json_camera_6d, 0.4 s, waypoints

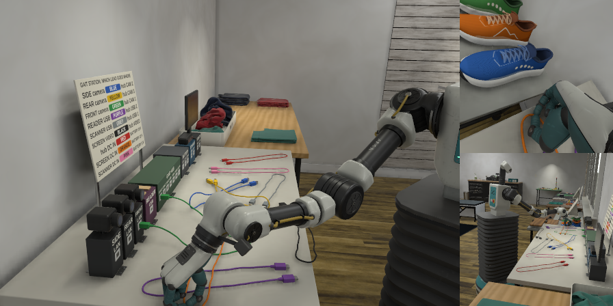R -97 328 750, -3 96 29, -84 13 -52, 0, tips 18 35 106, 20 49 107, 6 44 67, -10 40 60, -21 40 54. Base. Camera 1325, 2 -96 -28
{"arm": {"position": [-0.097, 0.328, 0.750], "rotation": [0.538, 0.256, -0.803, -0.842, 0.131, -0.523], "gripper": 0.000, "thumb": [0.018, 0.035, 0.106], "index": [0.020, 0.049, 0.107], "middle": [0.006, 0.044, 0.067], "ring": [-0.010, 0.040, 0.060], "little": [-0.021, 0.040, 0.054]}, "base": [0.000, 0.000, 0.000]}

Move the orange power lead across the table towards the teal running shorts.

{"arm": {"position": [-0.097, 0.309, 0.744], "rotation": [0.537, 0.260, -0.802, -0.843, 0.132, -0.521], "gripper": 0.000, "thumb": [0.018, 0.042, 0.103], "index": [0.021, 0.043, 0.104], "middle": [0.006, 0.045, 0.064], "ring": [-0.010, 0.041, 0.057], "little": [-0.021, 0.042, 0.051]}, "base": [0.000, 0.000, 0.000]}
